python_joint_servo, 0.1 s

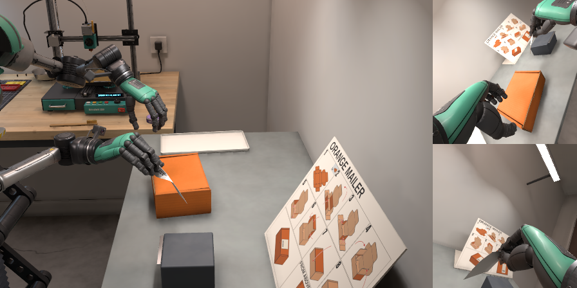R joints 46 49 -69 118 -36 -78 97, 564 -182 1061, 81 -15 -56, 53 -22 82, 0, tips 15 45 122, 22 51 126, 3 48 124, -12 44 119, -27 49 110. L joints 48 45 -44 120 44 -74 29, 491 98 1044, 12 -4 -99, -88 46 -13, 56, tips 15 -11 125, 21 -82 125, 4 -82 125, -13 -83 121, -28 -85 109. Torso joints 330. Base. Camera 739 -1181 1571, -3 91 -41, 100 4 -1
right.servo_j([0.795, 0.860, -1.196, 2.055, -0.630, -1.354, 1.701])
right.gripper.move(0.000)
right.move_thumb(0.015, 0.045, 0.122)
right.move_index(0.022, 0.051, 0.126)
right.move_middle(0.003, 0.048, 0.124)
right.move_ring(-0.012, 0.044, 0.119)
right.move_little(-0.027, 0.049, 0.110)
left.servo_j([0.830, 0.781, -0.776, 2.088, 0.777, -1.294, 0.498])
left.gripper.move(0.056)
left.move_thumb(0.015, -0.011, 0.125)
left.move_index(0.021, -0.082, 0.125)
left.move_middle(0.004, -0.082, 0.125)
left.move_ring(-0.013, -0.083, 0.121)
left.move_little(-0.028, -0.085, 0.109)
torso.move(0.330)
base.move(0.000, 0.000, 0.000)

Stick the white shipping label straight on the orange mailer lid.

right.servo_j([0.837, 0.630, -1.250, 1.934, -0.705, -1.451, 1.695])
right.move_thumb(0.020, 0.069, 0.109)
right.move_index(0.018, 0.025, 0.112)
right.move_middle(0.005, 0.040, 0.120)
right.move_little(-0.027, 0.050, 0.110)
left.servo_j([0.966, 0.711, -0.787, 1.754, 1.040, -1.255, 0.085])
left.move_thumb(0.015, -0.012, 0.125)
left.move_index(0.021, -0.083, 0.125)
left.move_ring(-0.013, -0.082, 0.121)
